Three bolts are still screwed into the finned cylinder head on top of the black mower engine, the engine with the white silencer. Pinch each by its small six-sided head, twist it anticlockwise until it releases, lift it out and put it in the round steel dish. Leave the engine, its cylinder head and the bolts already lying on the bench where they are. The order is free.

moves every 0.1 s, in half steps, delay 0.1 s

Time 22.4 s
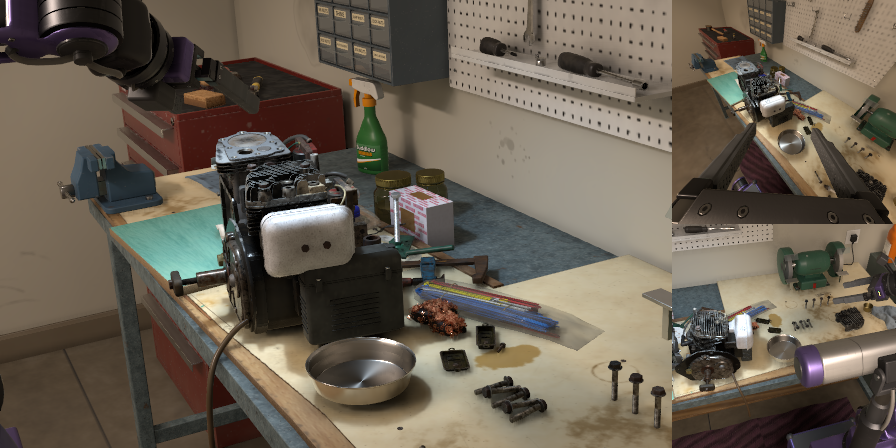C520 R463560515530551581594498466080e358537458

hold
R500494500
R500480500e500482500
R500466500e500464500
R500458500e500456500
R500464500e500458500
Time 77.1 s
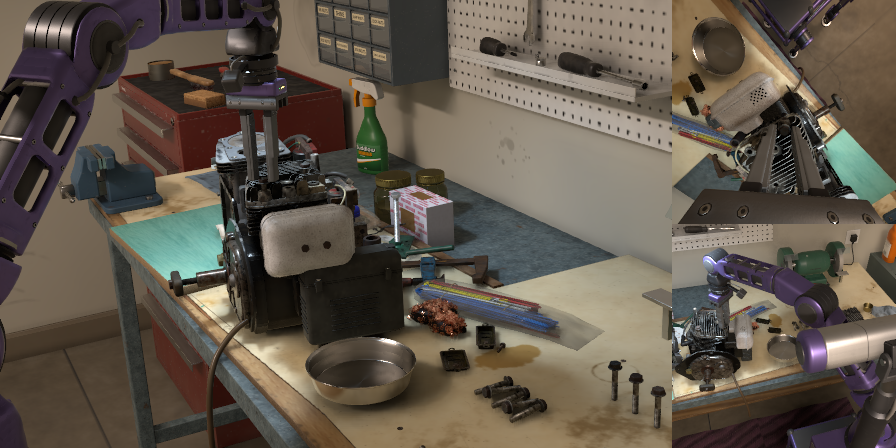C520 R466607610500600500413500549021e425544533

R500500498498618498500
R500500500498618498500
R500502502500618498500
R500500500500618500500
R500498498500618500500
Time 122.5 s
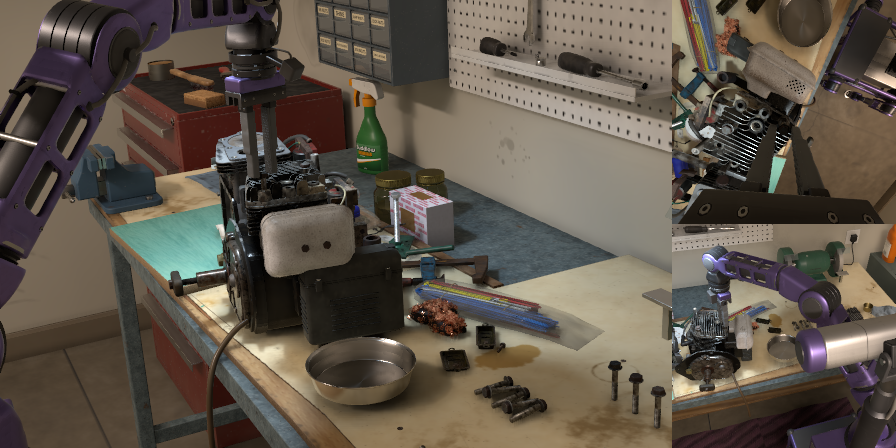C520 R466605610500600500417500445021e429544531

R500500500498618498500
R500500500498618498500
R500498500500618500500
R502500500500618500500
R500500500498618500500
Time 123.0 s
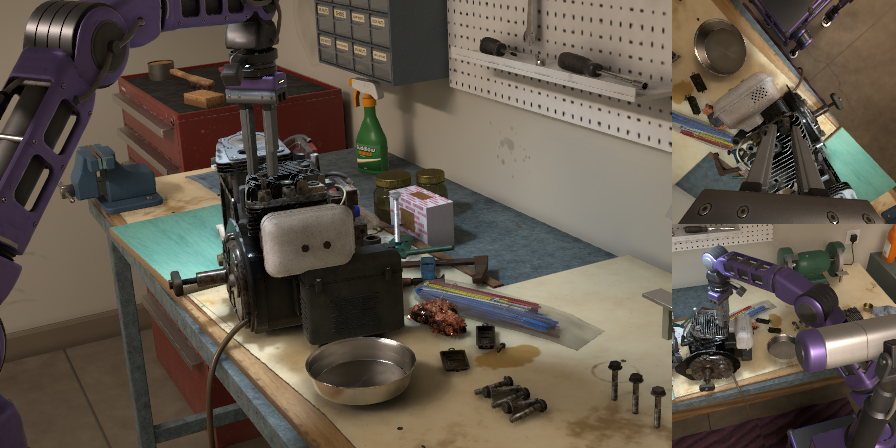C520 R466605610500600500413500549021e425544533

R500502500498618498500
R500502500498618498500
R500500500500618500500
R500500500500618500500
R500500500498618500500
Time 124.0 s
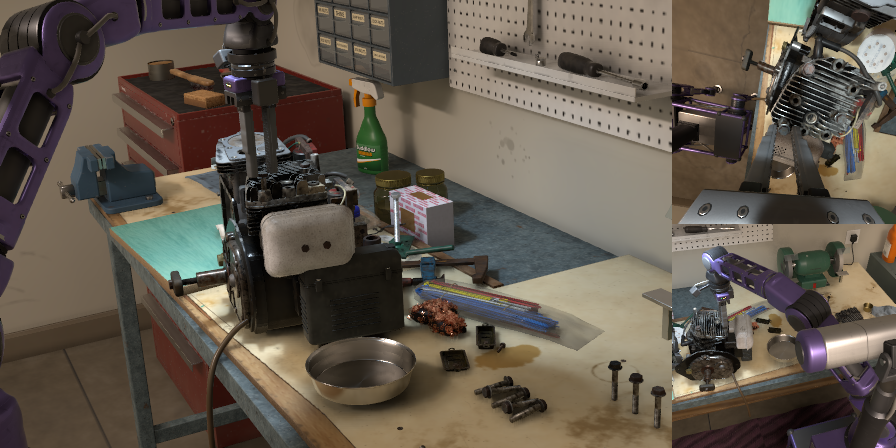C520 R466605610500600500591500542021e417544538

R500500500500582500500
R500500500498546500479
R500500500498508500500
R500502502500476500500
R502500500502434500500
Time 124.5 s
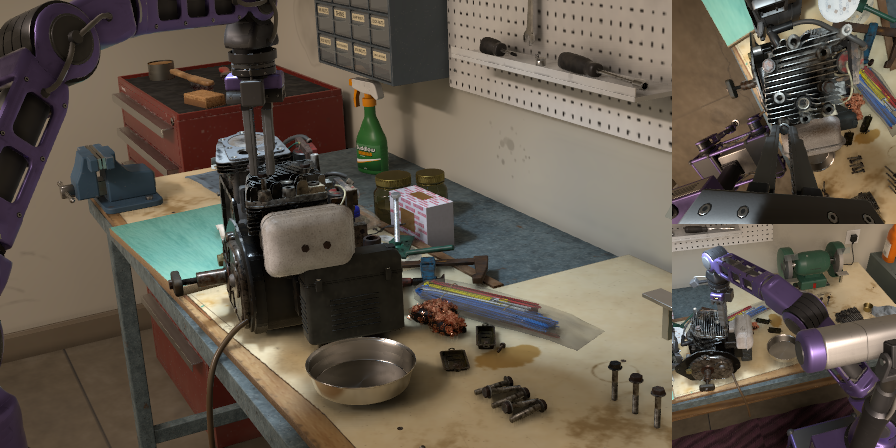C520 R466605610500600500600500496012e415545539

R502500500502400500500
R502500500502386500500
R500500500500384500500e508498495
R500500500500382502500
R500500500500382502500
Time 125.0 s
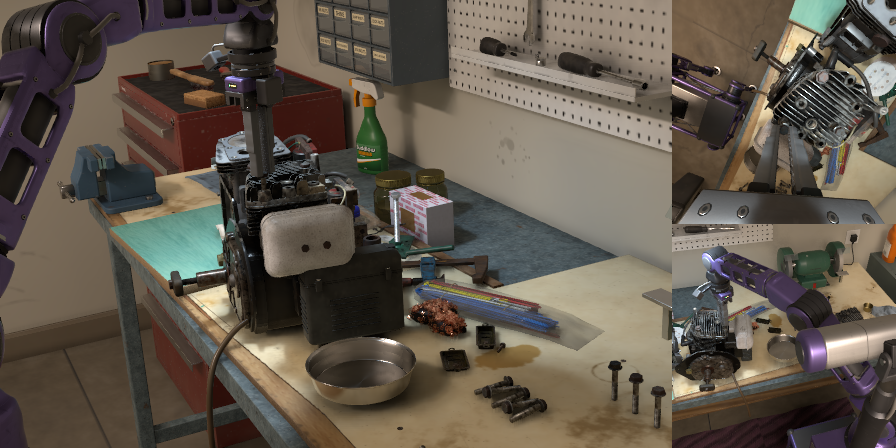C520 R466605610500600500562500579012e418544537

R500500500502382502500
R500500500502382502500
R500500500502382502500
R500500500500382500500
R500500500502382500500
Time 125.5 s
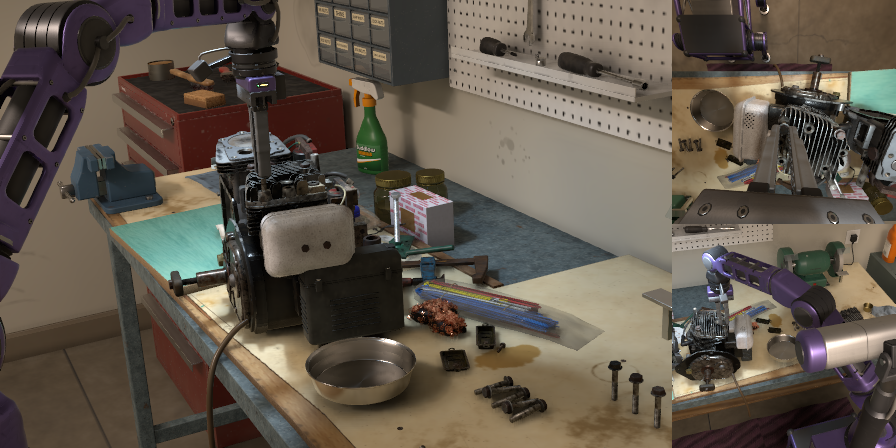C520 R466605610500600500458500591012e422544535

R500500500502382502500
R500500500500382502500
R500500498500382500500
R500500498502382500500
R500500498502382502500
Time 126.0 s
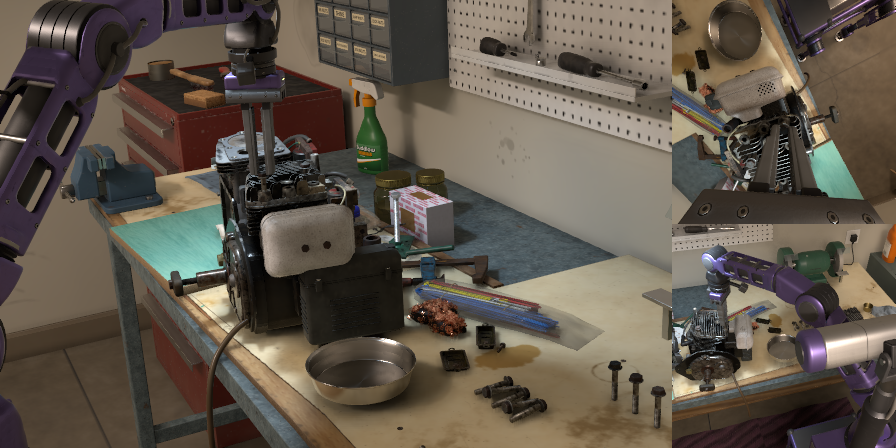C520 R466605610500600500400500504012e426544532

R500500498500382502500
R500500498500382500500
R500500498502382500500
R500500500502382502500
R500500500500382502500
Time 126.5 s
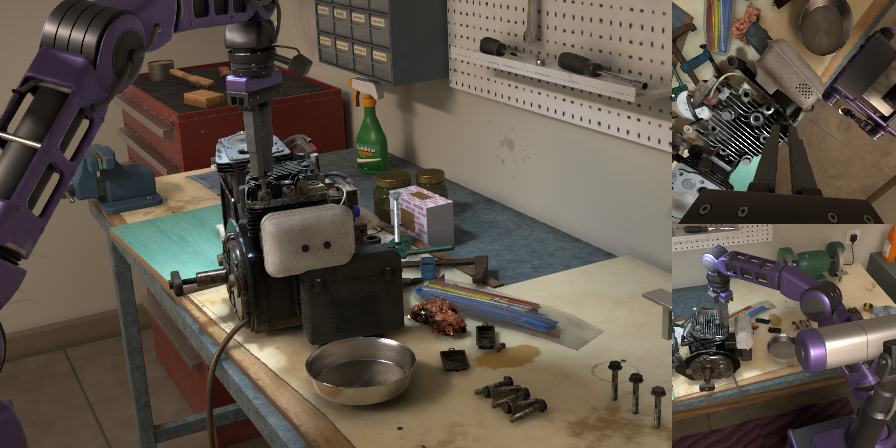C520 R466605610500600500451500413012e430544530

R500500500500386500500
R500500500502400500500
R500500500502420502500
R500500500502454500500
R500500500502484500500
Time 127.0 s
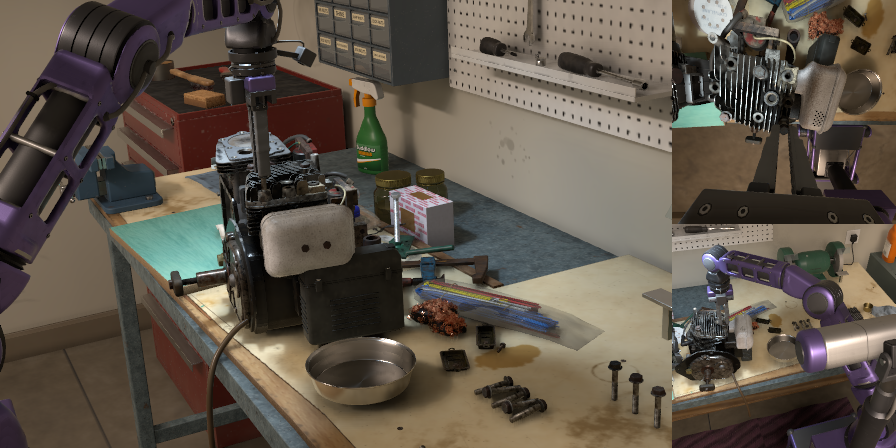C520 R466605610500600500537500407012e435546529

hold
hold
R500500500500500500500
R500500500500504500510
R500500500500532500509
R500500500500564500500
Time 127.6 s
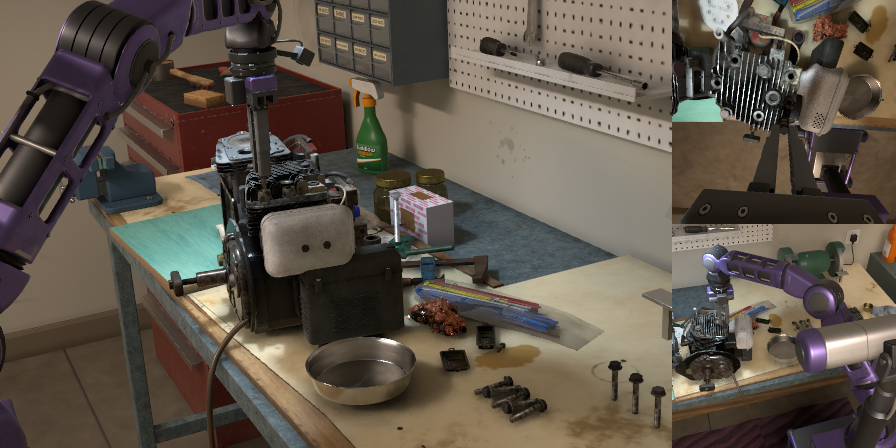C520 R466605610500600500539500408012e435546528

R500500500498590500500
R502500500498608500500
R500500502498616500500
R500500500498618500500
R500500500498618500500
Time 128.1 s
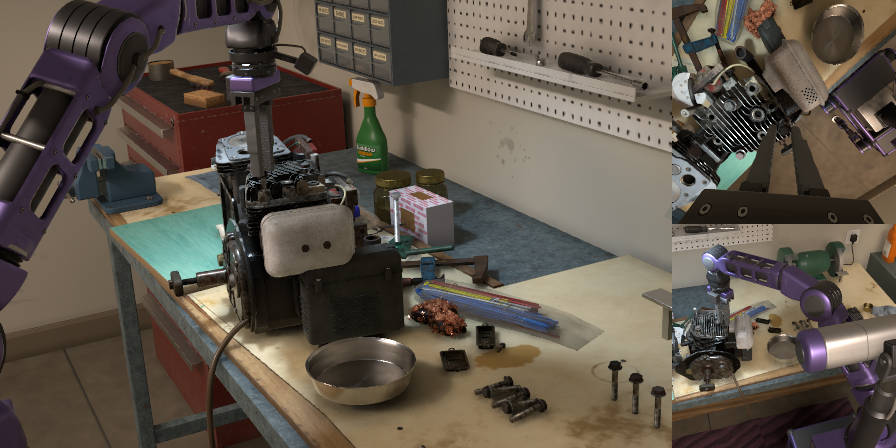C520 R466605610500600500448500415021e431545530

R500500500498618498500
R500500500498618498500
R498500500500618500500
R500500498500618500500
R502500498498618500500
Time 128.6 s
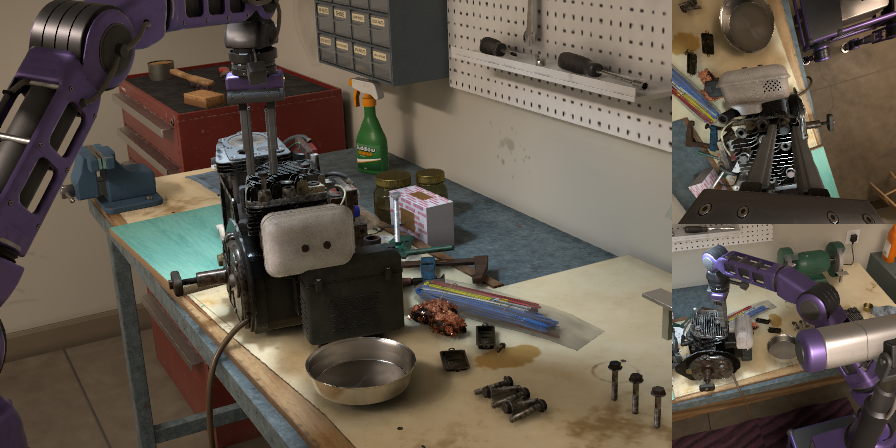C520 R466605610500600500400500508021e427544532

R500502500498618500500
R500502500498618498500
R500500500498618498500
R500500502500618500500
R502500500500618500500
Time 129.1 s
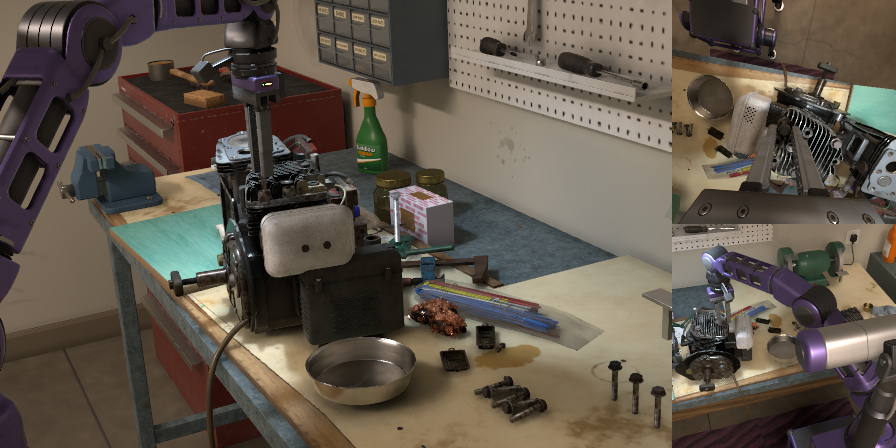C520 R466605610500600500462500592021e423544534

R500500500498618500500e479504514
R500500500498618500500
R500500500498618498500
R500500498500618498500
R498500500500616498500
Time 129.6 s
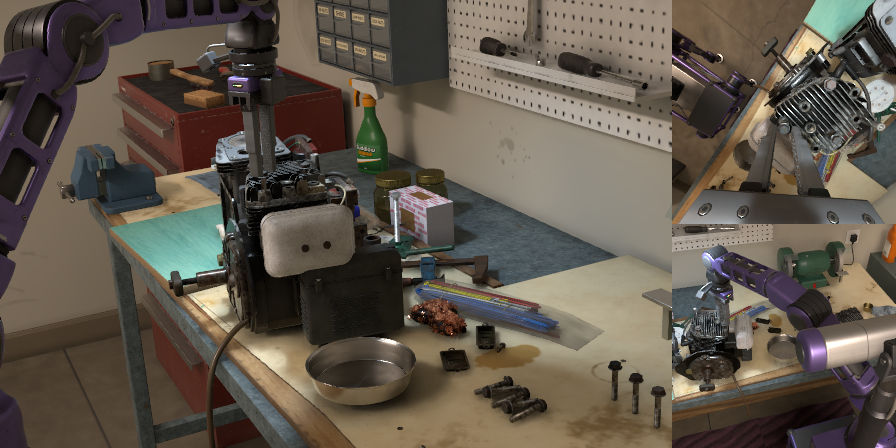C520 R466605610500600500565500576021e418544537

R500498500498618500500
R500500502498612500500
R500502500500582500500
R500500500500546498479
R502500500500510500500
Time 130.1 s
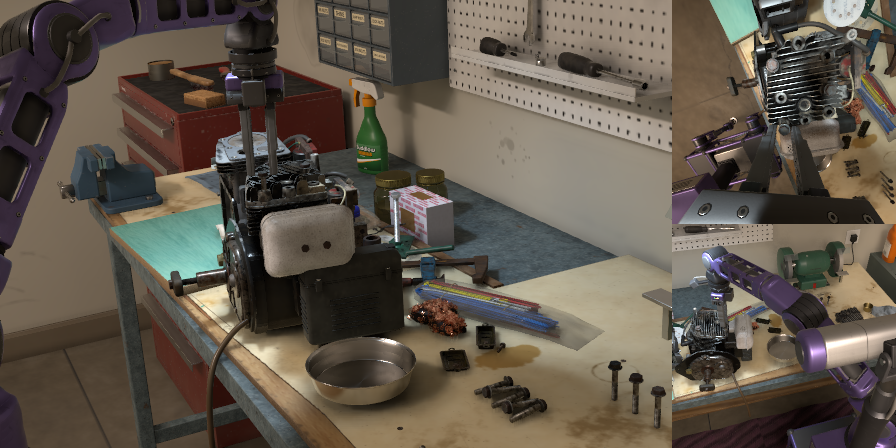C520 R466605610500600500600500495021e415545540

R500502500500476500500
R502502500500434500500
R502500500500400500500
R502500500502384502500
R500500500502382502500
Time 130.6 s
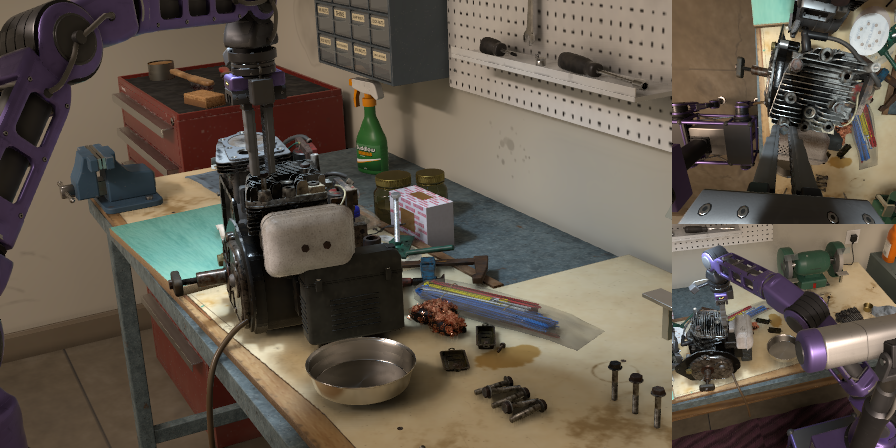C520 R466605610500600500589500545012e416545539

R500500500502382502500
R500500500502382500500
R500500500500382500500
R500500500500382502500
R500500500500382502500
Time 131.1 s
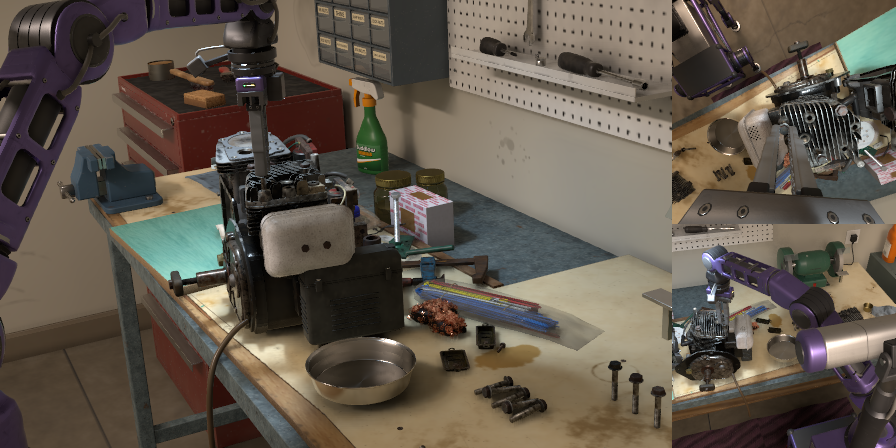C520 R466605610500600500500500600012e420544536

R500500500502382502500
R500500500502382500500
R500500500502382500500
R500500498500382502500
R500500498500382502500
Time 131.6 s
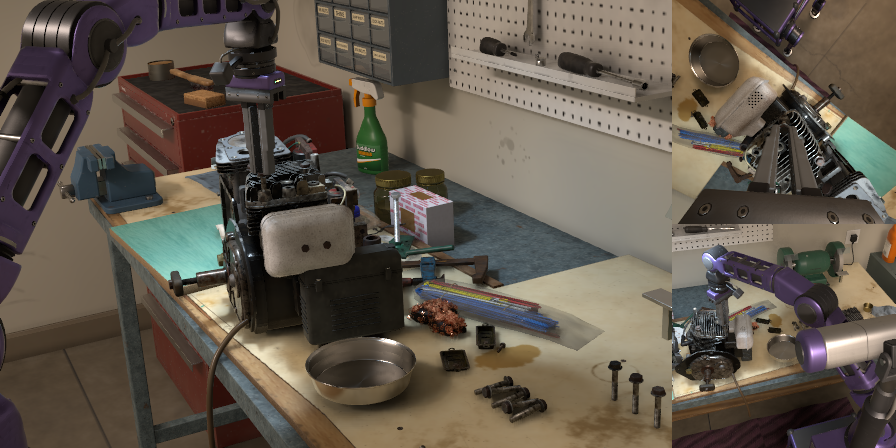C520 R466605610500600500411500546012e425544533

R500500498502382502500
R500500498502382502500
R500500498502382500500
R500500498502382500500
R500500498500382500500
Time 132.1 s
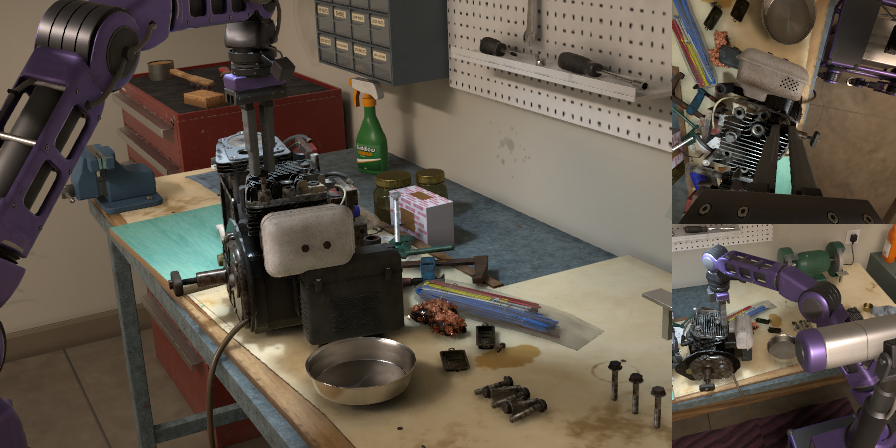C520 R466605610500600500419500442012e429544531

R500500498500382500500
R500498498502382502500
R500498500502386502500
R500498500502400500500
R500498500502420500500
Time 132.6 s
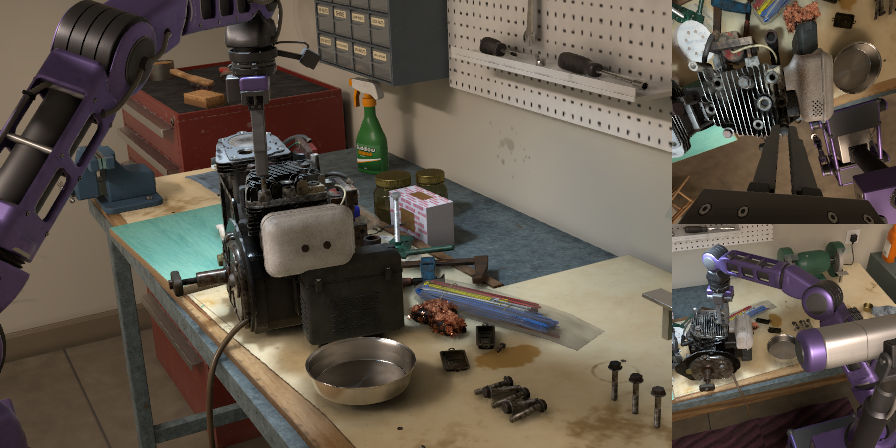C520 R466605610500600500512500401012e434545529

R500498500500452500500
hold
hold
hold
R500498500500532500510
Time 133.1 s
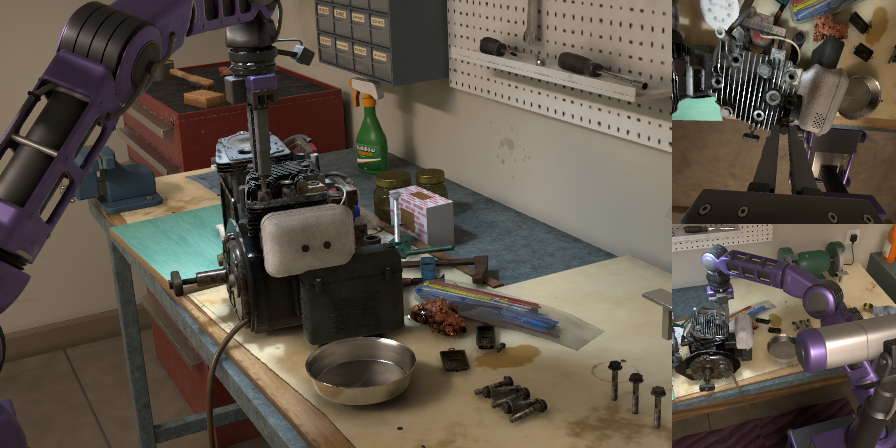C520 R466605610500600500540500409012e435546529

R500500500500566500509
R500500500500592500500
R500502500498610500500
R500500500498616500500
R500500500498618498500
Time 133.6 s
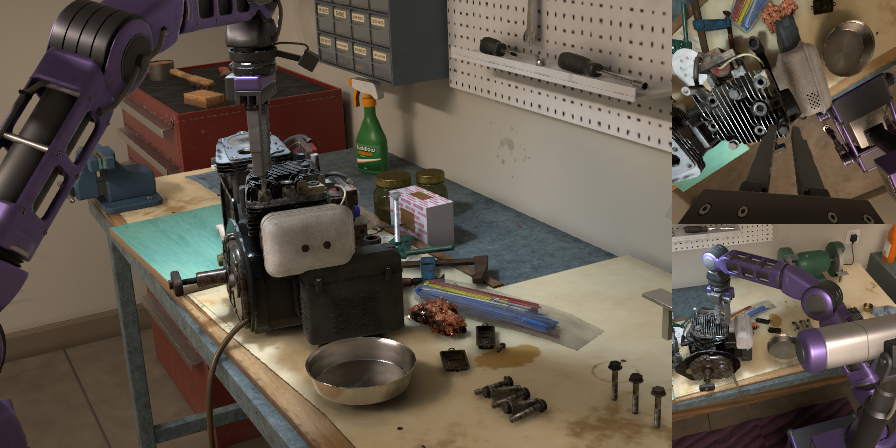C520 R466605610500600500467500405021e433545529

R500500500498618498500
R500502500498618500500
R502500500498618500500
R500500500498618500500
R500500500498618500500e477498510
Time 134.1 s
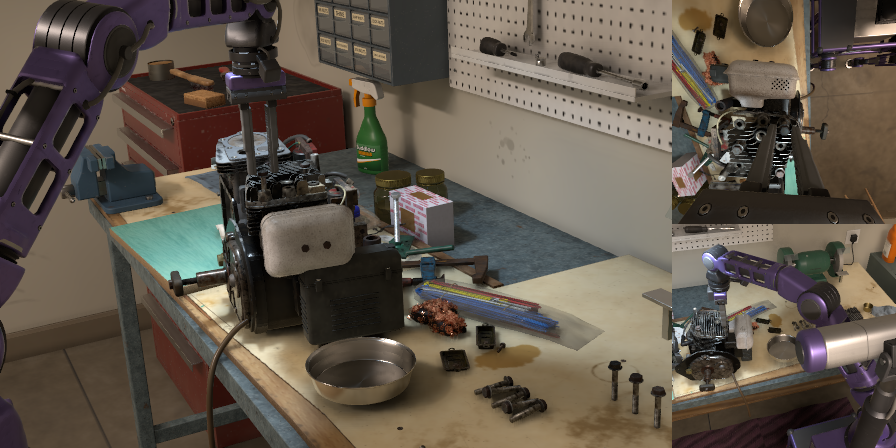C520 R466605610500600500401500486021e428544532

R500500498498618498500
R500500500498618498500
R500502500500618500500
R500502500500618500500
R500500500498618498500
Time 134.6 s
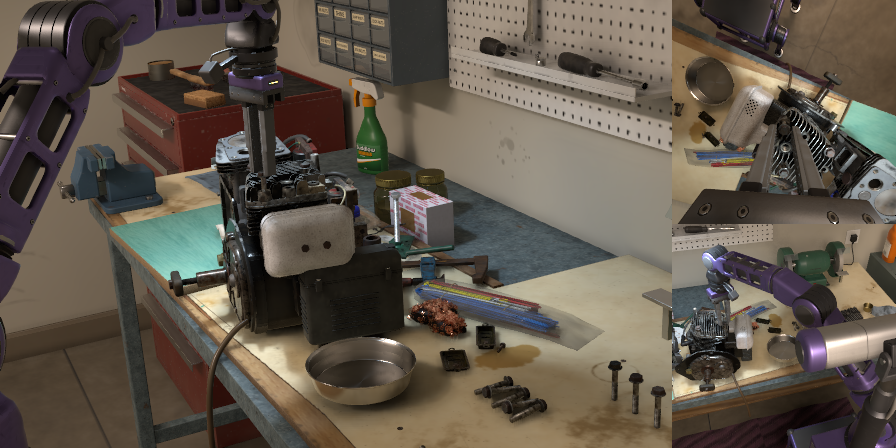C520 R466605610500600500442500582021e423544534

R500500500498618498500
R500500500500618500500
R500500500500618500500
R500500502498618500500
R500500502498618498500
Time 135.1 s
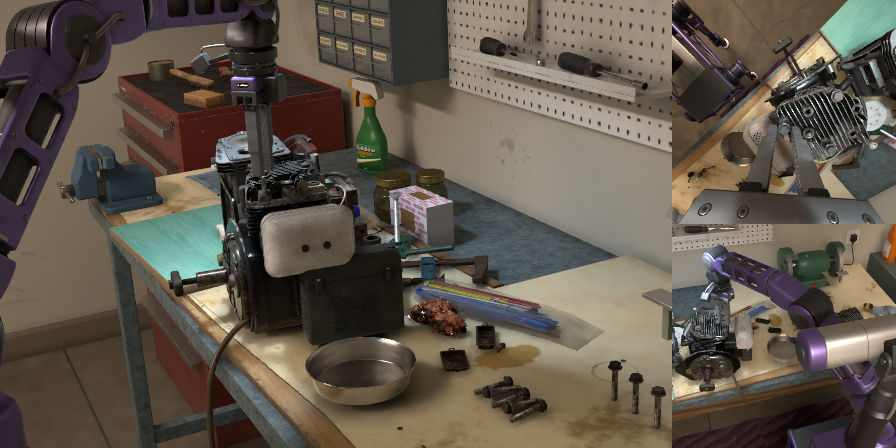C520 R466605610500600500547500589021e419544536

R502500498500618498500
R500500500500618500500
R500500500500612500500
R500500500498582500500
R500500498498548500479
